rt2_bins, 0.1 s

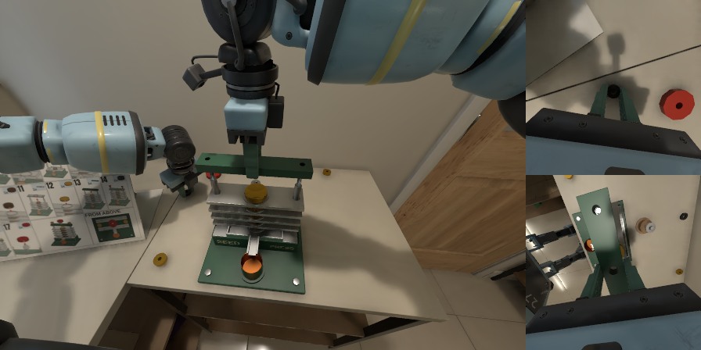R 446 45 255, 0 0 -100, 100 -1 0, 36. L 576 296 17, 13 23 -96, 86 -51 -1, 21. Base. Head 5 42. Camera 201 7 450, 74 7 -67, 9 -100 0

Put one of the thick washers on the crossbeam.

0 128 128 128 128 128 128 205 128 128 136 128 128 128 227 128 128 128 128 128
